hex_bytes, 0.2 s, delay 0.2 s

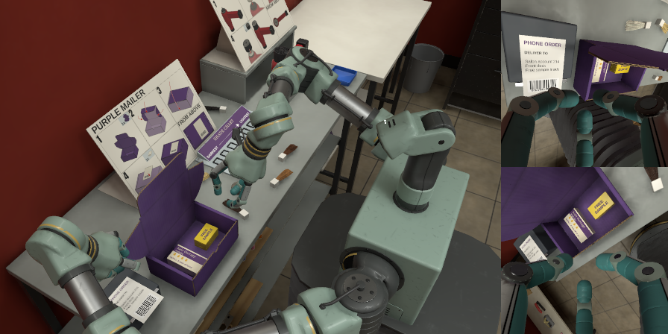R -51 788 713, -40 92 -1, 90 39 -18, 30, tips 0 -23 147, 20 11 146, -20 11 146. L -274 841 560, 25 87 42, -22 -37 90, 18, tips 0 19 145, 14 -8 144, -14 -8 144. Base. Camera 1849, 0 70 71, 100 0 0

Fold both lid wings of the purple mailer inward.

9C07E57ED7CD6F76B3C828008008008008008008008008008328158227F580181CC8E800800800800800800800800800800800800
